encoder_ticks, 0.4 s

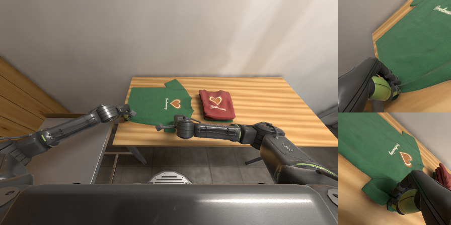R joints 48 28 -85 118 14 -90 86, 393 -43 16, 0 1 -100, 100 0 0, 0, tips 14 37 124, 21 50 126, 3 49 124, -13 47 121, -28 49 109. L joints 39 57 -65 112 26 -61 62, 466 247 16, 1 0 -100, -100 0 -1, 0, tips 14 -38 125, 20 -51 126, 5 -51 125, -12 -47 121, -28 -49 110. Torso joints 462. Base. Head 0 55. Camera 93 1 601, 57 0 -82, 0 -100 0
2593,2372,1084,3387,2203,1028,3023,0,14,37,124,21,50,126,3,49,124,-13,47,121,-28,49,109,2495,2698,1309,3324,2345,1358,2755,0,14,-38,125,20,-51,126,5,-51,125,-12,-47,121,-28,-49,110,462,0,0,2048,2048,2674

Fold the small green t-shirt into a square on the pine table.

2609,2370,1103,3399,2238,1004,3007,0,18,69,110,19,33,118,4,43,121,-13,47,122,-28,50,109,2508,2697,1310,3325,2367,1340,2742,0,18,-70,110,19,-33,118,5,-43,122,-12,-47,121,-28,-49,110,462,0,0,2048,2048,2674
